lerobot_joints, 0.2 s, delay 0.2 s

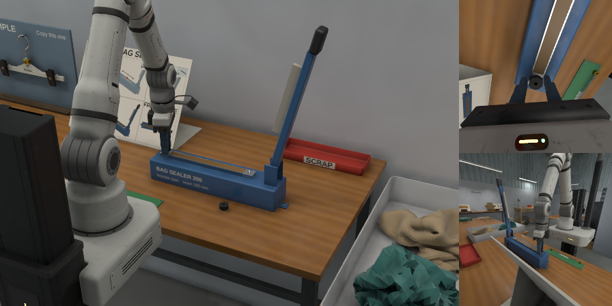R joints -8 27 126 0 28 -103, 471 58 898, -1 -1 -100, -93 -37 1, 33. Torso joints 521. Base. Camera -928 -828 1803, 78 38 -49, 43 -90 -1
{"j1.pos": -8.2, "j2.pos": 26.6, "j3.pos": 126.0, "j4.pos": -0.5, "j5.pos": 27.9, "j6.pos": -102.9, "grip.pos": 30, "t1.pos": 521.4, "forward.pos": 0.0, "left.pos": 0.0, "turn_left.pos": 0.0}

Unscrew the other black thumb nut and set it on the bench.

{"j1.pos": -8.4, "j2.pos": 26.6, "j3.pos": 126.1, "j4.pos": -0.7, "j5.pos": 27.7, "j6.pos": -44.6, "grip.pos": 30, "t1.pos": 521.4, "forward.pos": 0.0, "left.pos": -0.1, "turn_left.pos": 0.0}
